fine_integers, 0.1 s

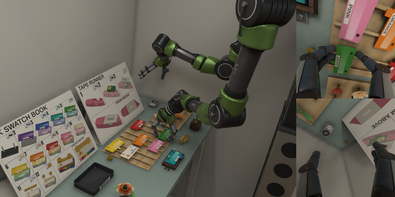R 616 -268 1032, 43 -4 -90, 53 82 22, 126, tips 0 -75 146, 12 74 147, -12 74 147. L 415 -32 841, 0 0 -100, 99 16 0, 52, tips 0 35 145, 12 -34 146, -12 -34 146. Base. Camera -7 1119 1675, 37 -81 -46, -88 -46 9
61641,-26847,103171,8150,25735,1317,12610,0,-7489,14557,1152,7368,14672,-1151,7370,14671,41468,-3221,84149,20350,23906,-42,5161,0,3456,14528,1152,-3388,14631,-1151,-3442,14639,0,0,0

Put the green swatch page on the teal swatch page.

61653,-26844,103178,8149,25735,1309,12610,0,-7483,14560,1152,7360,14675,-1152,7360,14675,41477,-3201,84062,20342,23896,-11,4208,0,3038,14525,1152,-2918,14632,-1151,-2972,14639,-8,16,1
